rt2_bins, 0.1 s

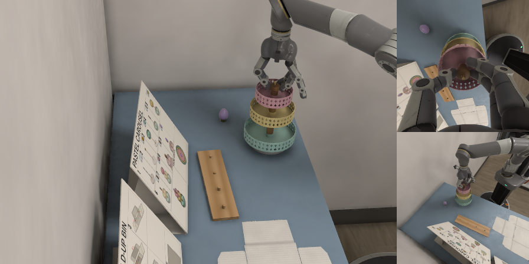R 625 -74 245, 0 0 -100, -99 -14 0, 26, tips 0 -25 176, 30 14 175, 0 25 179, -30 95 176. Base. Camera 337 1482 1245, 26 -75 -61, -94 -34 1

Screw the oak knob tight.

0 128 128 128 128 128 88 238 128 128 128 128 128 128 128 128 128 128 128 128 128 128 128
